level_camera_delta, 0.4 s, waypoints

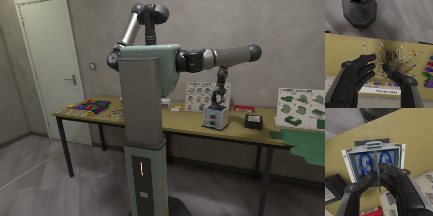R 398 478 1444, -11 99 10, -78 -14 61, 0, tips 0 -9 144, 23 5 146, 0 6 146, -23 6 146. L -256 324 1577, -1 100 1, -94 -1 34, 15, tips 0 17 144, 23 -15 146, 0 -16 146, -23 -15 146. Base. Camera 659, -1 32 95, 100 4 0

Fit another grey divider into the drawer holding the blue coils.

R499504500t500523487i500487493m500486493r500485493 L500500500500500500501t500500500i500500500m500500500r500499500 B500500500
